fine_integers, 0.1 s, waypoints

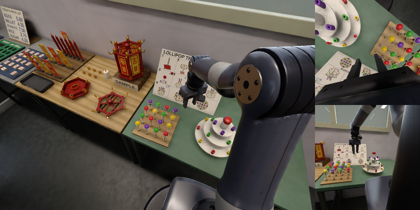R 466 228 201, -1 -1 -100, -75 66 0, 41. Base. Camera 8 186 757, 55 26 -80, 42 -91 0
46551,22756,20067,12861,-28556,127,4125,0,0,0

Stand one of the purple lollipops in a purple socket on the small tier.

46727,25467,18104,13522,-28323,16,4125,18,16,-2
